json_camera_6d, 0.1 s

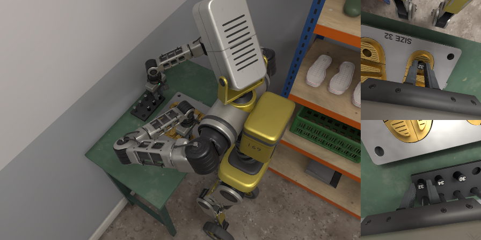R -114 -132 1464, 8 55 83, -57 71 -41, 27. L 37 75 1293, 8 56 83, -57 71 -42, 17. Base. Camera 1169, -8 -56 -83
{"right": {"position": [-0.114, -0.132, 1.464], "rotation": [0.816, 0.440, -0.375, -0.572, 0.708, -0.414], "gripper": 0.027}, "left": {"position": [0.037, 0.075, 1.293], "rotation": [0.816, 0.440, -0.375, -0.572, 0.705, -0.419], "gripper": 0.017}, "base": [0.000, 0.000, 0.000]}

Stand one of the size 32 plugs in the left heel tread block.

{"right": {"position": [-0.114, -0.132, 1.464], "rotation": [0.816, 0.440, -0.374, -0.572, 0.708, -0.414], "gripper": 0.012}, "left": {"position": [0.038, 0.075, 1.294], "rotation": [0.816, 0.440, -0.375, -0.572, 0.705, -0.419], "gripper": 0.027}, "base": [0.000, 0.000, 0.000]}
